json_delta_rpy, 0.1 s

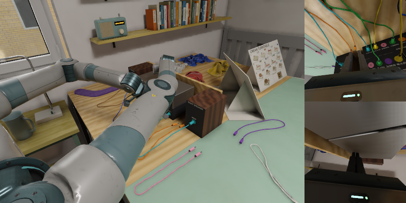R 963 121 175, 63 54 -56, -65 76 -1, 3. L 675 -68 92, 46 -33 -82, 59 81 0, 21. Base. Camera 98 -420 595, 69 50 -53, 56 -83 -7

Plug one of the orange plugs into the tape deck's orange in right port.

{"right": {"grip": 0.05}, "left": {"position": {"x": 7.4, "y": -5.8, "z": -13.4}}}
